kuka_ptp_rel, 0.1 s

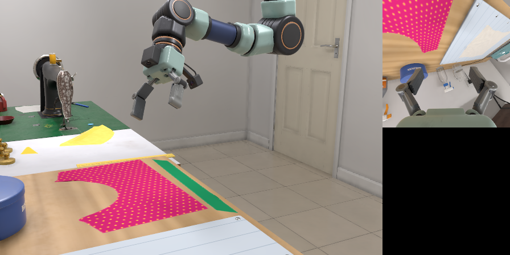R joints 26 -14 118 29 -77 166, 368 -60 189, 60 23 -77, 8 94 34, 96. Torso joints 467. Base. Camera 1010 446 357, -81 -53 -24, -55 84 0

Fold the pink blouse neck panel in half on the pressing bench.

PTP_REL {A1 0.19, A2 0.02, A3 -0.01, A4 0.04, A5 -0.09, A6 -0.17}
SET_base({forward 4.9, left -13.7, turn_left 1.71})
